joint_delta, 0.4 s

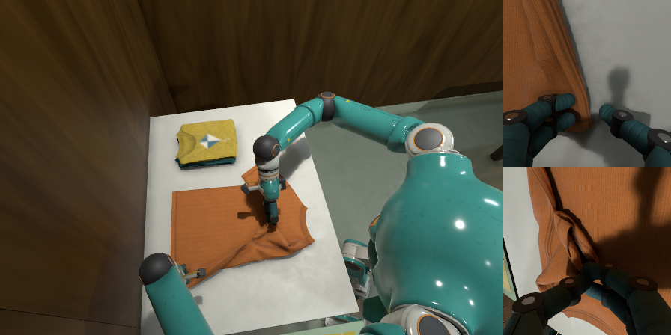R joints 95 48 -51 104 -78 81 -46, 436 18 819, -27 48 -84, 41 -73 -55, 0, tips 0 -3 142, 12 3 145, -12 3 144. L joints 131 69 -111 80 -68 72 154, 606 292 798, -1 1 -100, -54 84 1, 25, tips 0 22 145, 12 -21 146, -12 -20 146. Torso joints 331. Base. Camera 362 339 1660, 20 -48 -85, -94 -35 -2

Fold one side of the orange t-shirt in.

Rt500515491i500486492m500487494 L498493501493501501500490t500494500i500505500m500505500 B500500500
